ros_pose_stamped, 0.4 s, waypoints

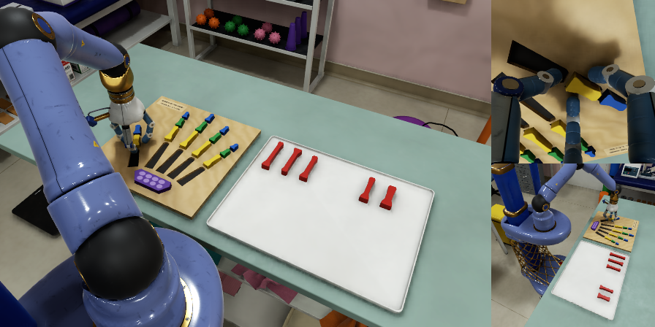R 442 357 28, 0 0 -100, 84 54 0, 36, tips 0 -23 146, 24 14 146, -24 14 146. Base. Camera -113 -287 741, 62 34 -71, 48 -88 -1
pose: {position: {x: 0.4422, y: 0.3574, z: 0.0282}, orientation: {x: -0.479, y: -0.878, z: -0.001, w: 0.001}}
gripper: {position: 0.0363}
thumb: {thumb_x: 0.0000, thumb_y: -0.0230, thumb_z: 0.1464}
index: {index_x: 0.0245, index_y: 0.0140, index_z: 0.1461}
middle: {middle_x: -0.0237, middle_y: 0.0136, middle_z: 0.1459}
base: {forward: 0.0000, left: 0.0000, turn_left: 0.000}

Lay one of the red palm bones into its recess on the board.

pose: {position: {x: 0.4443, y: 0.3510, z: 0.0505}, orientation: {x: -0.471, y: -0.882, z: -0.001, w: 0.001}}
gripper: {position: 0.0358}
thumb: {thumb_x: 0.0000, thumb_y: -0.0233, thumb_z: 0.1464}
index: {index_x: 0.0215, index_y: 0.0132, index_z: 0.1462}
middle: {middle_x: -0.0223, middle_y: 0.0123, middle_z: 0.1461}
base: {forward: 0.0001, left: 0.0002, turn_left: 0.000}
